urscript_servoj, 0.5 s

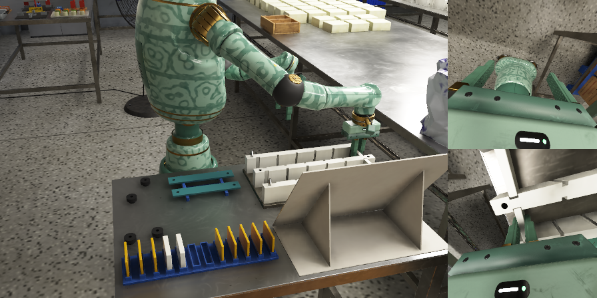R joints 51 50 -54 70 -144 97 75, 501 -429 853, 0 -1 -100, -100 1 0, 11. L joints 28 -6 -37 87 62 -139 93, 411 13 836, 0 0 -100, 0 -100 0, 110. Torso joints 377. Base. Camera -242 -1538 1545, 22 85 -47, 97 -25 1
servoj([0.8927, 0.8806, -0.9434, 1.2281, -2.5219, 1.6934, 1.3007]) # right
rq_move(230) # right
servoj([0.4816, -0.1085, -0.6517, 1.5178, 1.0889, -2.4249, 1.6246]) # left
rq_move(0) # left
set_torso([0.377])
set_base([0.000, 0.000, 0.0000])

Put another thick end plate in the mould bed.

servoj([0.8909, 0.8820, -0.9431, 1.2305, -2.5213, 1.6923, 1.3021]) # right
rq_move(195) # right
servoj([0.4821, -0.1088, -0.6517, 1.5170, 1.0889, -2.4249, 1.6246]) # left
set_base([0.000, 0.000, 0.0002])
